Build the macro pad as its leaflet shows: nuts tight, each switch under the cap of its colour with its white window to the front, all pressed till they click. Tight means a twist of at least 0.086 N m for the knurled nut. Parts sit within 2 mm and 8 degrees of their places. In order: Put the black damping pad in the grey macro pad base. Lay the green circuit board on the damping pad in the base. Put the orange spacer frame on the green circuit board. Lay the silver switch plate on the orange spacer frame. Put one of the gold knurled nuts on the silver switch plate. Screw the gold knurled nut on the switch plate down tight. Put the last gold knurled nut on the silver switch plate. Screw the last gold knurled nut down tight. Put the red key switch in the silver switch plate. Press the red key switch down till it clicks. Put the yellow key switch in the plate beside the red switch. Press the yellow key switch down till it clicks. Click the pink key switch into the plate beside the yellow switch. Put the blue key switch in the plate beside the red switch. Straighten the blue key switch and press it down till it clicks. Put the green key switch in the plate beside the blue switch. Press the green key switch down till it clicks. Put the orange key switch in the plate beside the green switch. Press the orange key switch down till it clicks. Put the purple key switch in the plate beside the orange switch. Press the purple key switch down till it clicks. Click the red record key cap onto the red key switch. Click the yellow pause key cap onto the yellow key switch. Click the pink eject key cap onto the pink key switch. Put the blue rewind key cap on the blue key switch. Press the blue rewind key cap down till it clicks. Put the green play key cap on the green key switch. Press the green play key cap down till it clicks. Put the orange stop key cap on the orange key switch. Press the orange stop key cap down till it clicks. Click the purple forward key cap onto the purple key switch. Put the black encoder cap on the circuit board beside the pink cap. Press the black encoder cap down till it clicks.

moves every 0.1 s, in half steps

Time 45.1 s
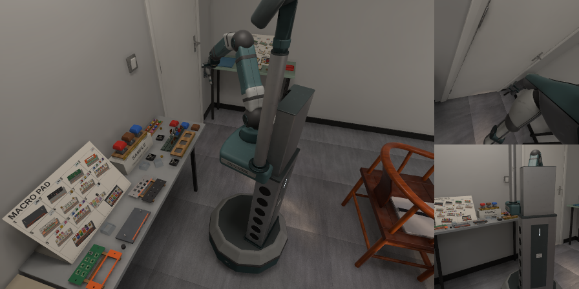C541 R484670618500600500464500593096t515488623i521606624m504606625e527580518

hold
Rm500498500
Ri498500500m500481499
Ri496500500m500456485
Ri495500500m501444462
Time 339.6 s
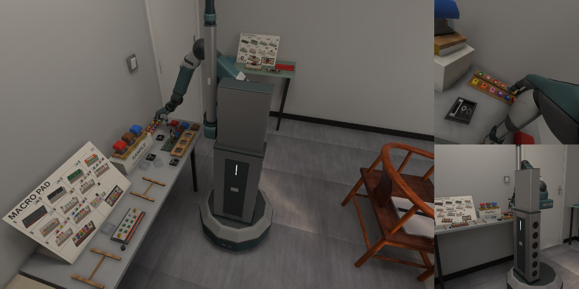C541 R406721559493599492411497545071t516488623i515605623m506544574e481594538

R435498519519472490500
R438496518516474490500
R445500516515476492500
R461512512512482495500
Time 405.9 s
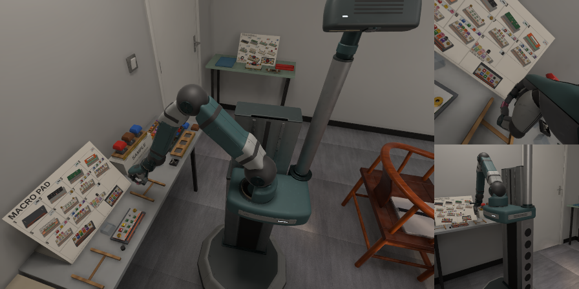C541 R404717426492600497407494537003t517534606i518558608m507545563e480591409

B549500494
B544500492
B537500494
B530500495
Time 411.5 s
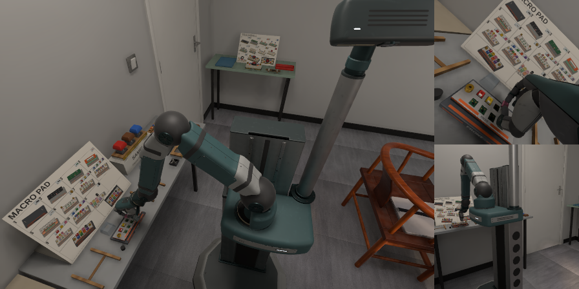C541 R400727390490599499404490526003t518534607i518561608m507543573e468596379

R497500503
hold
hold
Ri499500499
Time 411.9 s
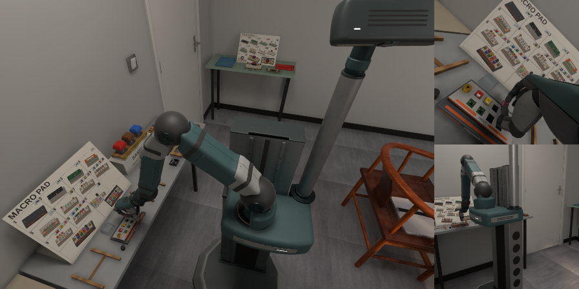C541 R399727391489599499404490526004t518533607i518561608m506543574e468597379

hold
hold
Ri500499500
hold
hold
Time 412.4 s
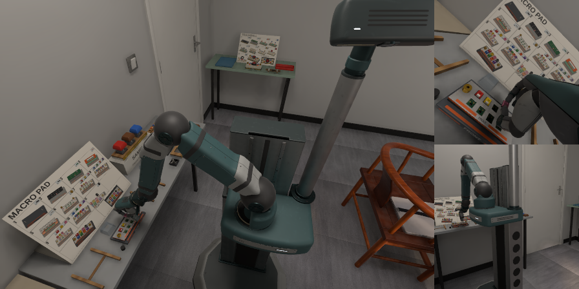C541 R399727391489599499404490526003t518533607i518561608m506543574e468597379

R500504497498500496500
R499508494495502491500
R499510494493502489500
R499510494493502489500
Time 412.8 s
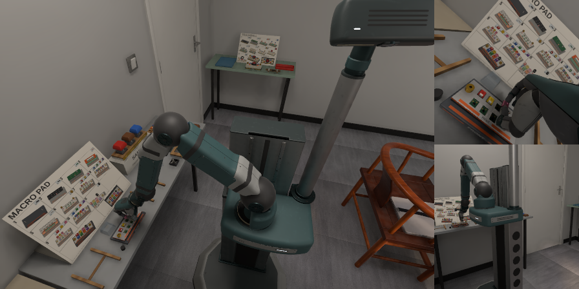C541 R399728390494600497404495527003t518533607i518561608m506543574e467597379

R499508494495502491500
R501508493495502491500
hold
hold
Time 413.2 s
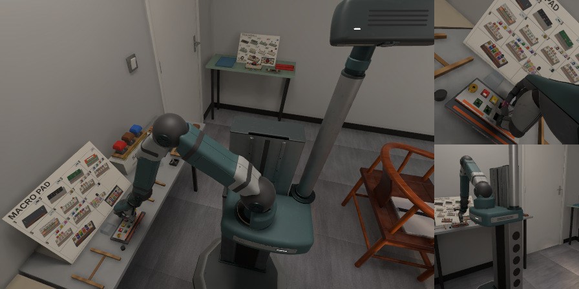C541 R400730389500600494404502529003t518533607i518561608m506543574e467598379

hold
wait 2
R500508500
R499514502
R499514502
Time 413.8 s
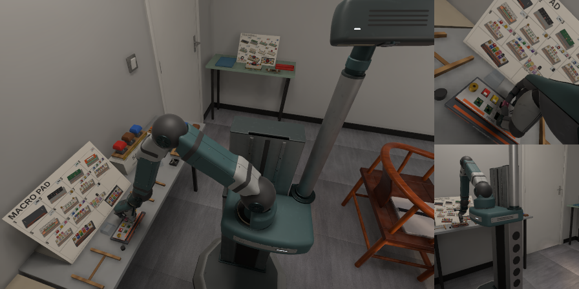C541 R400731389500600494404502529003t518533607i518561608m506543574e466599379

R500508500
hold
hold
R503504500500500497500
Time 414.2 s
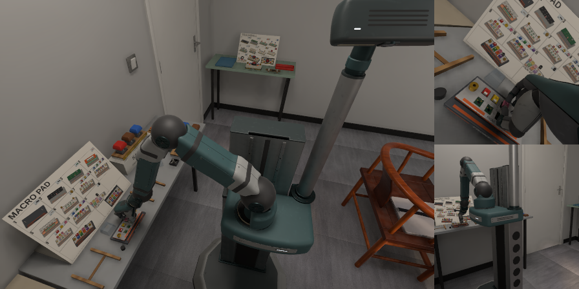C541 R399732389500600494404502529003t518533607i518560607m506543574e465600379

hold
hold
R501504498500500500500
Ri499500502
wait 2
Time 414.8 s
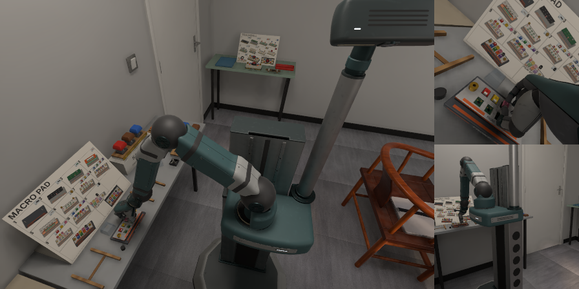C541 R399732389500600494404502529003t518533607i518560607m506543574e465600379

R503502500
hold
R501502498
Ri499501501
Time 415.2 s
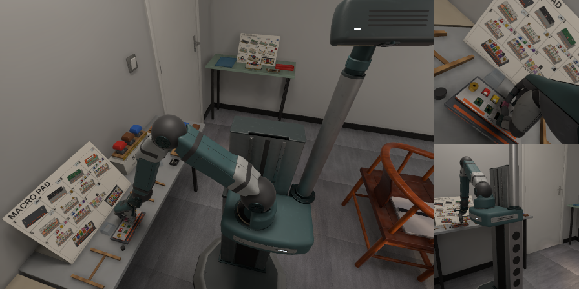C541 R399732389500600494404502529003t518533607i518560608m506543574e465599379

hold
R501504498
R501506498i499501501
hold
R501506498
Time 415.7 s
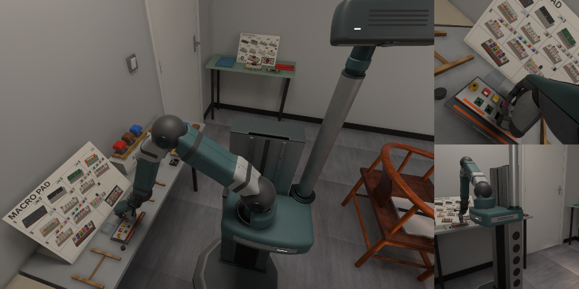C541 R399732389500600494404502529003t518533607i518560608m506543574e465600379

hold
R501506496
Ri499502502
hold
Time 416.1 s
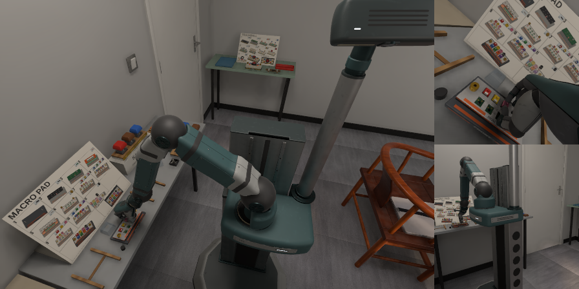C541 R399732388500600494404502529003t518533607i518560608m506543574e465600379

R501504498
Ri499502501
hold
hold
R499504502i499501500
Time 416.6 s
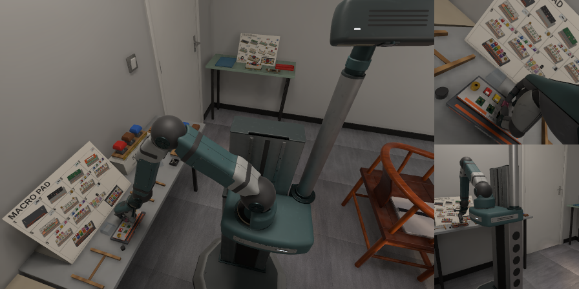C541 R400732388501600494404502529003t518533607i518561608m506543574e465600379

hold
R502506501
R502506501
hold
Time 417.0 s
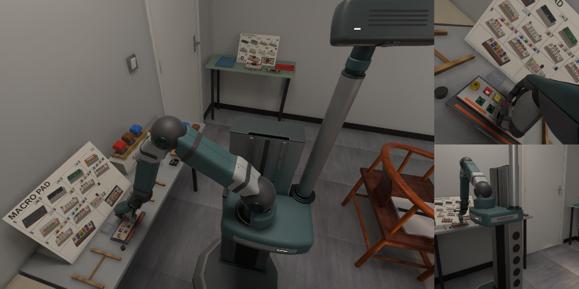C541 R399733388500600494404502529003t518533607i518561607m506543574e465600379

hold
hold
Ri499502502
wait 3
R502506501
R502508501i499502503
R502510501
hold
R503510500
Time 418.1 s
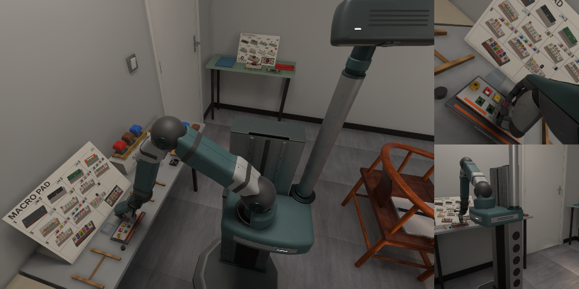C541 R399733388500600494404502529003t518533606i518560607m506543574e465600379

Ri499503504
Ri499504504
hold
hold
Ri498504504
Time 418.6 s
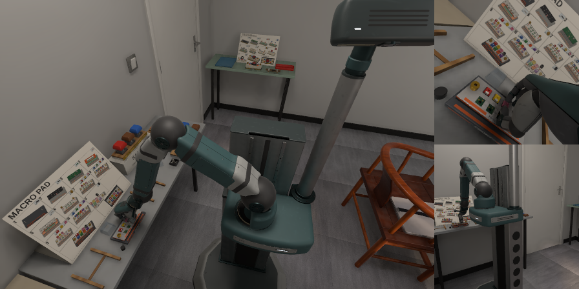C541 R399733388500600494404502529003t518534606i518560607m506543574e465600379

Rt500499500
hold
Ri498505504
hold
Rt500496500i498510504
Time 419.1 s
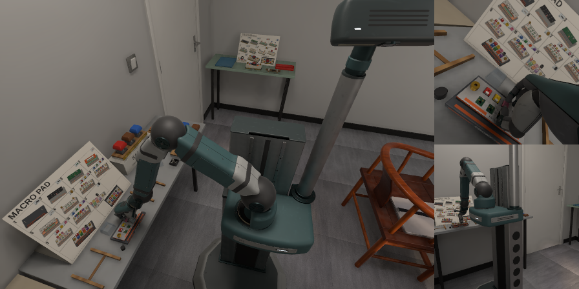C541 R399733388500600494404502529004t518533606i518560607m506543574e465600379

R502510501496506499500i497511504
R500510500492512501500i497511504
R499510502490514499500i497511504
R499508502493510499500i497511504
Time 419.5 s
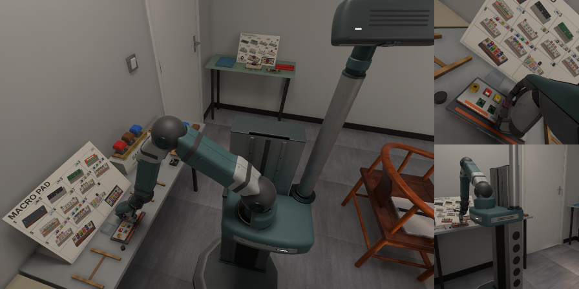C541 R400733388498599490406502534008t518529606i518562607m506543574e465600379

R497508503503496497500i497512504
R497508503514480496500
R496508505519472495500
R495508503518474494500i497512505
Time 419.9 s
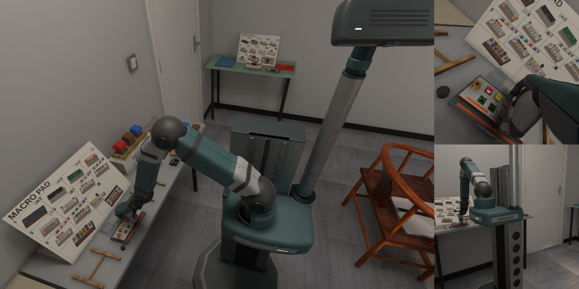C541 R400733388500600495404501527009t518529606i518564606m506543574e465600379

R496508505505492497500
R498508506493510499500
R501510508493512499500
Ri497509505
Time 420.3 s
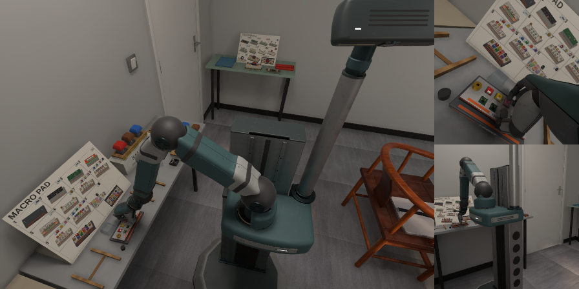C541 R399733387499600493404501529011t518529606i517568607m506543574e465600378

Ri498508505
Ri498507505
R502510510
R502510507i498505504
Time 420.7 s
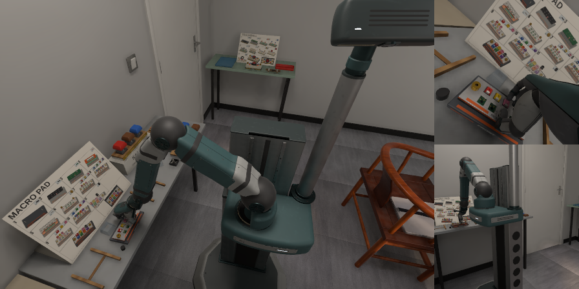C541 R399733388499600494404501528012t518529606i517568608m506543574e465600379

hold
Ri498504504
R502508504t500502500i500498502
R503492503t500501499i500498499
R503474503t500505498i501494497m501500498
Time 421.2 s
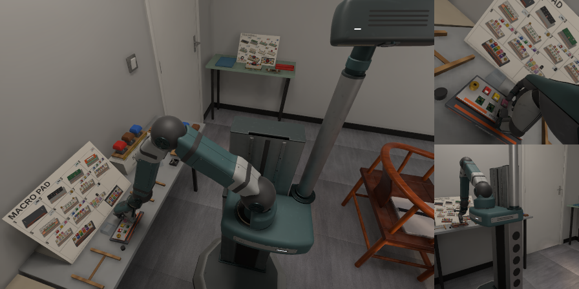C541 R399732388500600494404501529010t518530606i517567609m506543574e465600379

R502448501t501508497i502491495m501500497
R501434498i502492496m500500497
R500438500t500498502i500500502m500501502
R500454500t499496502i499501502m500501502
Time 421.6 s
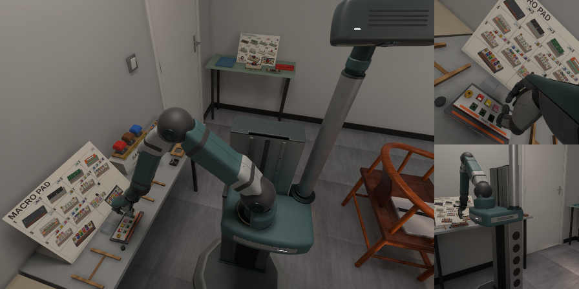C541 R400720388500600494404502529000t518536604i519559605m506543571e472592378

R500476500t499495502i499504503m500500502
Rm500500501
hold
hold
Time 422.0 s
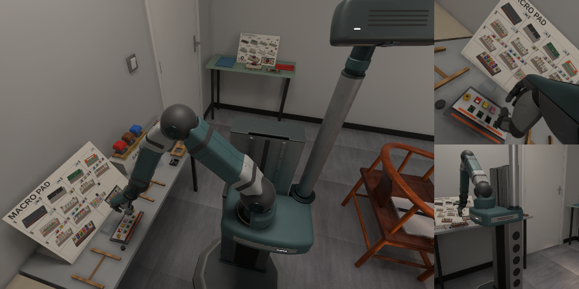C541 R400717388501600494404502529006t517532606i518563608m506543574e474590377

hold
B499500500
B495500500
R500498500 B488500501
B481500502
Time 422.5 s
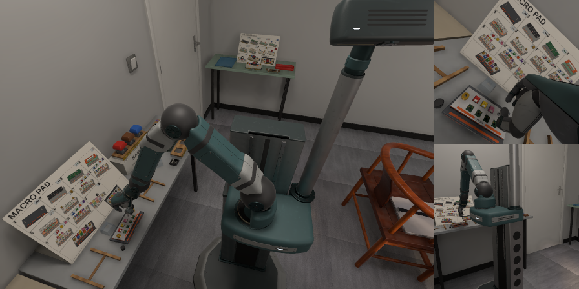C541 R400717390501600494404502529006t517532606i518563608m506544574e474590379

B474500503
B467500504
B461500505
B455500506
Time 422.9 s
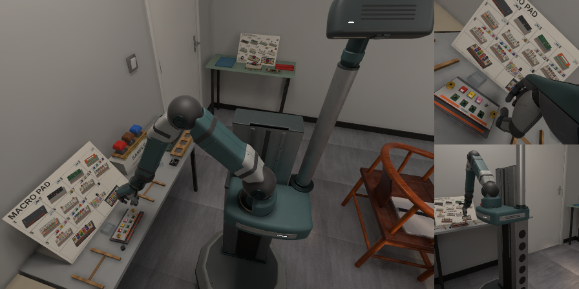C541 R403717402501600494404502528006t517532606i518563608m506544574e477590391

B450500507
B445500507
B441499508
B437499508
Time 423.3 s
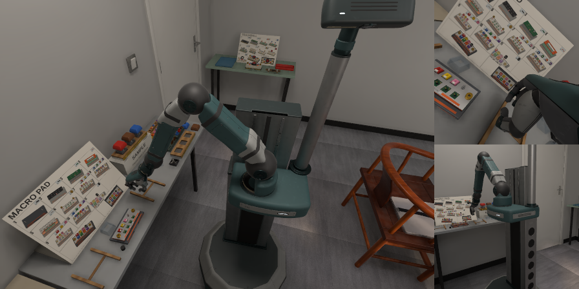C541 R407717418501600494404502526006t517532606i518563608m506544574e482590412

B433499507
B430500506
B427499508
B425499509
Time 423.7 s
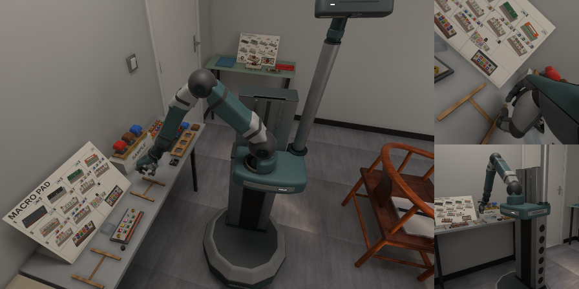C541 R412717446501600494403502524006t517532606i518563608m506544574e487590438

B424499509
B423499508
B423499509
B423499508
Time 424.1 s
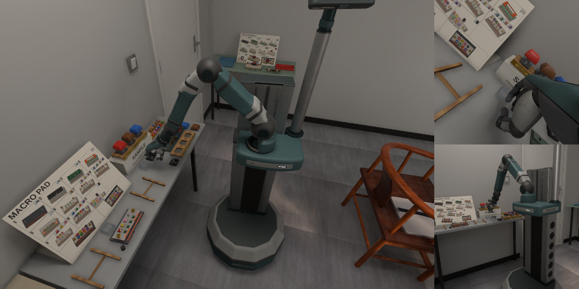C541 R417717470501600494402502521006t517532606i518563608m506544574e492590468

B424500508
B426500508
B429499509
B432499509
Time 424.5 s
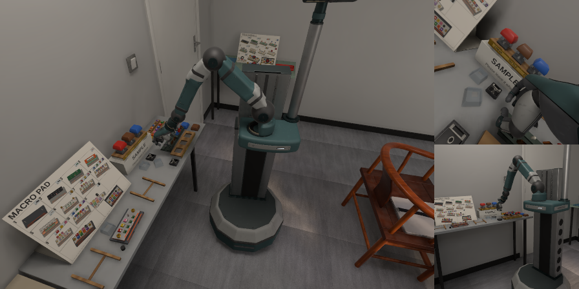C541 R421717500501600494402502518006t517532606i518563608m506544574e497590497

B436500507
B439500505
B443500507
B448500507
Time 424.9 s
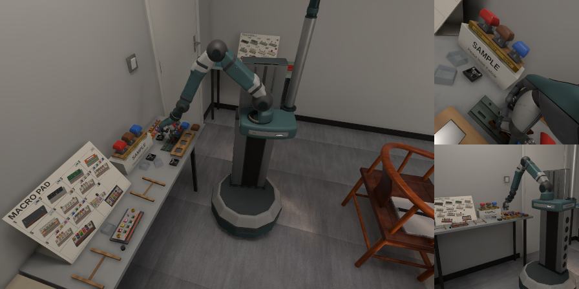C541 R424717523501600494401502517006t517532606i518563608m506544574e499590521

B454500506
B460500506
B466500505
B472500504
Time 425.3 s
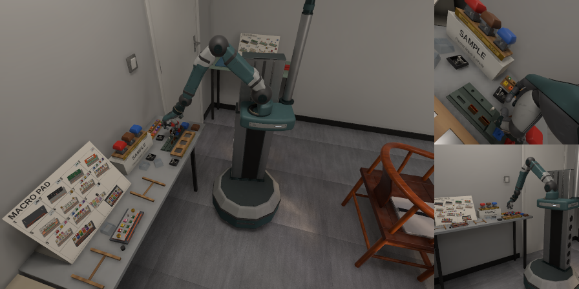C541 R426717538501600494401502515006t517532606i518563608m506544574e501590537

B478500502
B485500502
B492500501
hold
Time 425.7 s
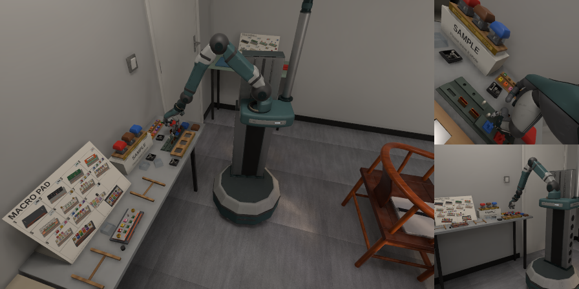C541 R427717544501600494401502514006t517532606i518563608m506544574e502590544

hold
hold
hold
R486504514502502501500
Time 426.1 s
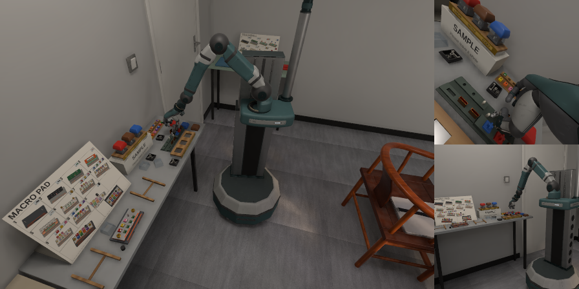C541 R427717544501600494401502514006t517532606i518563608m506544574e502590544

R468506528502504501500
R449512546503506503500
R434514557503506505500
R426516566503506505500
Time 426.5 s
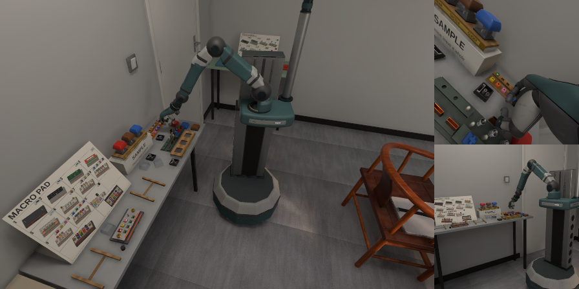C541 R419719551500600495402501517006t517532606i518563608m506544574e497595548

R424516569503506505500
R421518572505506507500
R423518571505506507500
R429522566503504505500
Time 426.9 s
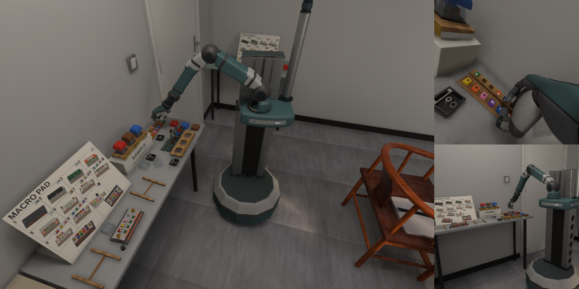C541 R401723567496600498403497522006t517532606i518563608m506544574e490606554

R440528556505504504500
R461536538
R482538519
R495524506
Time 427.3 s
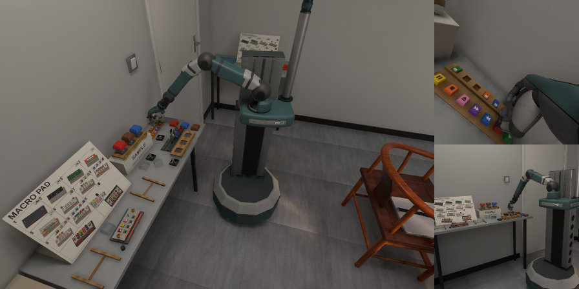C541 R392730575495600500403495524007t517532606i518563608m506544574e485617558

R500508503500500503500
hold
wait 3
R500500500
hold
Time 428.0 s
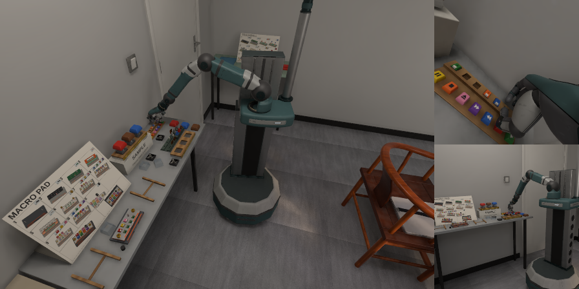C541 R392731575494600500403494524007t517532606i518563608m506544574e485618558

hold
R488508490
R478516479497500500500
R483522483
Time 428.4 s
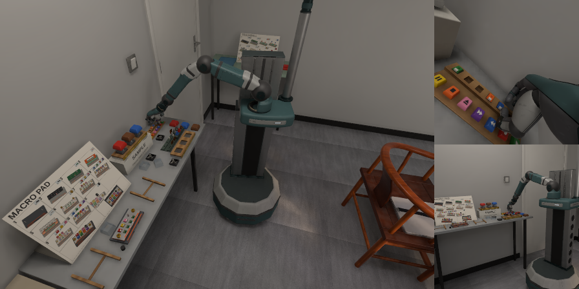C541 R389732573494600499403494524007t517532606i518563608m506544574e483620557

R494522492
R498514499
hold
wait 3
Rt500505500i500495500
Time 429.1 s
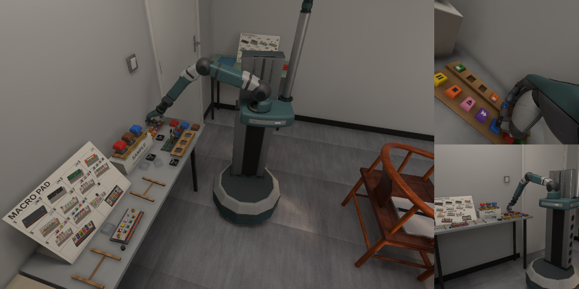C541 R388736572494600499403494524007t517531606i518563608m506544574e482623557

hold
Rt500499500i500495500
Rt500499499i500498499
Rt501503497i501496497m500500498
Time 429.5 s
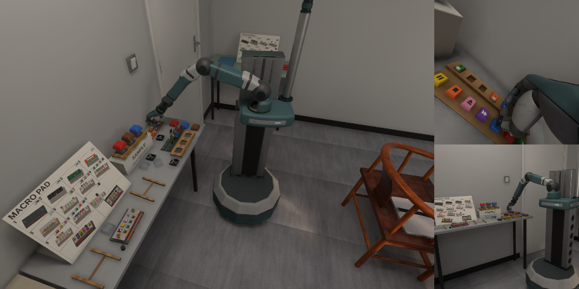C541 R388735572494600499403494524004t517532606i518559608m506544574e482623557

Rt501503499i501497498m500500497
R501494498t501504499m500500497
R501486498i500496498m500500497
R500474500t500505498i500495498m500500497
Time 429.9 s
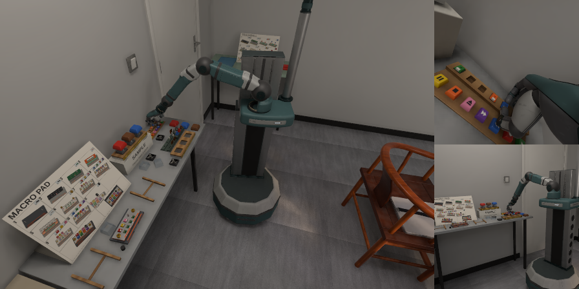C541 R389734572494600499403494524003t518533606i518559608m507544571e483622557

R500462500t500506497i501494497m500500497
R500458500t500507497m500500497
R500462500t501505498i501496498m500500497
R500474500i500497499
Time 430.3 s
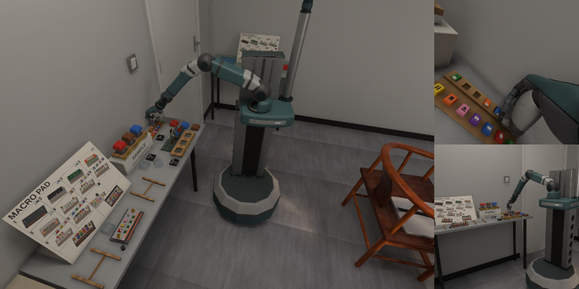C541 R389726572494600499403494524000t518539604i519553605m507544567e485617556

R500488500500500500500t500500503i500499503m500500508
R500496500t499500503i500499503
Rt499502502i500498502
R500500500t499492501i498510500
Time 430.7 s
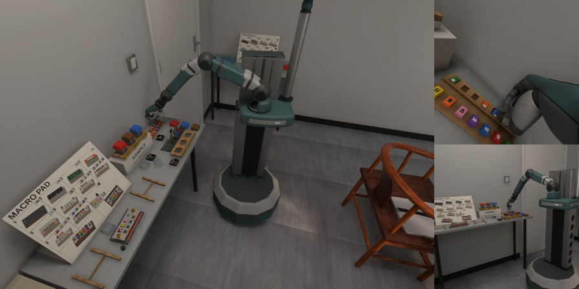C541 R389725572494600499403494524000t518539607i519552608m507543574e485616556

Rt500491501
Rt500492500i499509500
hold
R502504501
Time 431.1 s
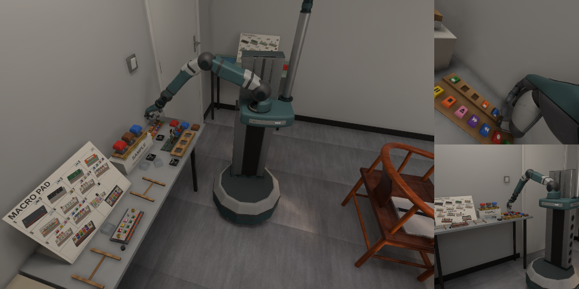C541 R389725572494600499403494524006t517531607i518562608m507544575e485616556

R508514506
R514524512
R515528513503500500500
R512524510
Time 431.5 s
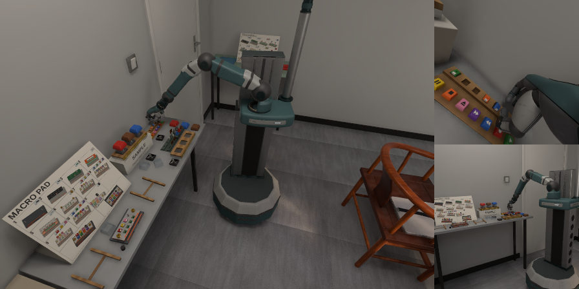C541 R391729574494600500403494524007t517531607i518562608m507544575e485617557

R508514506
hold
hold
hold
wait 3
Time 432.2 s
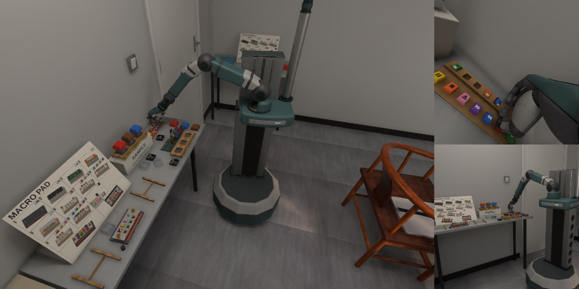C541 R392731575494600500403494524007t517531607i518562608m507544575e485618558

R500486500
R504474498
R518468497
R532474493
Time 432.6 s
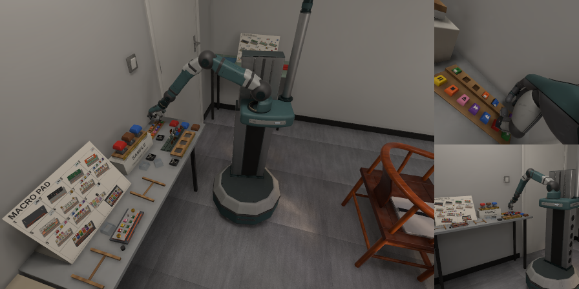C541 R394726575493600500403494524007t517531607i518562608m507544575e486614557

R535484493
R529496493
R515500497
hold
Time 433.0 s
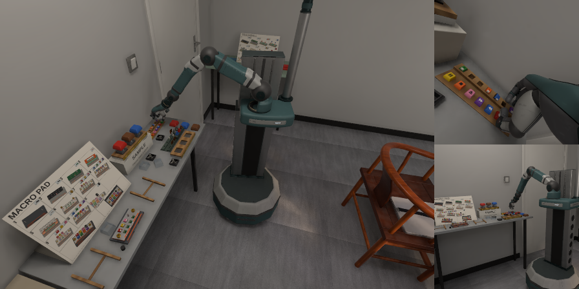C541 R399725573494600500403494524007t517531607i518562608m507544575e489609557

hold
R500500500
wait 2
B497500495
B489500483
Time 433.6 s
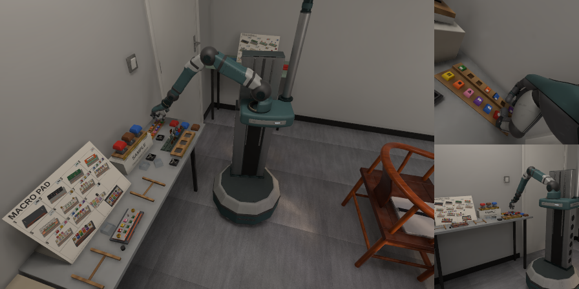C541 R399725574494600501403494524007t517531607i518562608m507544575e489609557

B480501471
R501500506 B478501468
B486500480
R499500494
